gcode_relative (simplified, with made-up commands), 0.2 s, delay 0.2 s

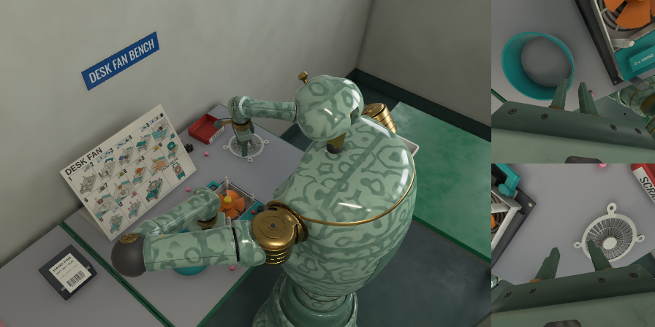R 504 -168 92, -1 -1 -100, 84 -54 0, 54. L 322 210 94, 0 0 -100, -71 -71 0, 22. Base. Camera -190 639 1231, 42 -50 -76, -77 -64 0

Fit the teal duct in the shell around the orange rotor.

T1 G91 G1 X16.4 Y-31.7 Z-13.3 A0.1 B0.3 C13.2 S53.6
